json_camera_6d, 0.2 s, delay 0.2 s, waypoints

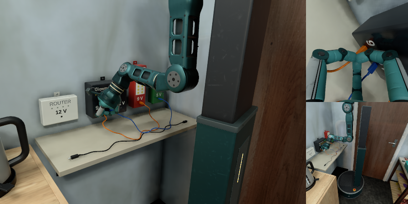R -230 53 987, -43 60 67, 43 -52 74, 0, tips 0 -9 137, 4 2 135, -9 5 138. Base. Camera 433, 5 -96 -29
{"arm": {"position": [-0.230, 0.053, 0.987], "rotation": [-0.794, -0.607, 0.033, 0.426, -0.517, 0.742], "gripper": 0.000, "thumb": [0.000, -0.009, 0.137], "index": [0.004, 0.002, 0.135], "middle": [-0.009, 0.005, 0.138]}, "base": [0.000, 0.000, 0.000]}

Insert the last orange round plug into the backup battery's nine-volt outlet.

{"arm": {"position": [-0.229, 0.054, 0.986], "rotation": [-0.796, -0.604, 0.035, 0.425, -0.516, 0.743], "gripper": 0.003, "thumb": [0.000, -0.016, 0.136], "index": [0.012, 0.007, 0.134], "middle": [-0.012, 0.007, 0.134]}, "base": [0.000, 0.000, 0.000]}
